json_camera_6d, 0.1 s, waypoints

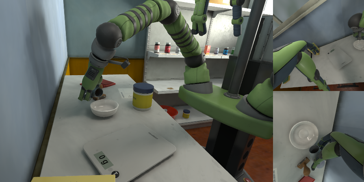R -172 -7 668, -20 30 93, -52 78 -36, 52, tips 15 6 146, 23 73 144, 6 73 144. L 178 -130 348, -7 93 35, 84 -13 52, 118, tips 15 27 141, 23 -110 144, 6 -110 144. Camera 318, 7 -94 -35
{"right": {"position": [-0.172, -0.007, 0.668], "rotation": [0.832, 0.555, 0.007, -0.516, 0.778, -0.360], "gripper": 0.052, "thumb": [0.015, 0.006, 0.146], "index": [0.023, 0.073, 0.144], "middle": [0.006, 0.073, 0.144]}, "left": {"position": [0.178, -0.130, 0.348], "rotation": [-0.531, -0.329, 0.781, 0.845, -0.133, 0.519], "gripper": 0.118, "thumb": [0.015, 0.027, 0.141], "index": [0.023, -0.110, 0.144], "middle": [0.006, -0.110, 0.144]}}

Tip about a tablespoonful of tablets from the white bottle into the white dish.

{"right": {"position": [-0.159, -0.013, 0.655], "rotation": [0.682, 0.705, 0.193, -0.664, 0.708, -0.241], "gripper": 0.036, "thumb": [0.015, 0.017, 0.147], "index": [0.022, 0.063, 0.142], "middle": [0.006, 0.067, 0.143]}, "left": {"position": [0.178, -0.130, 0.349], "rotation": [-0.531, -0.329, 0.781, 0.845, -0.132, 0.519], "gripper": 0.118, "thumb": [0.015, 0.027, 0.141], "index": [0.023, -0.110, 0.144], "middle": [0.006, -0.110, 0.144]}}
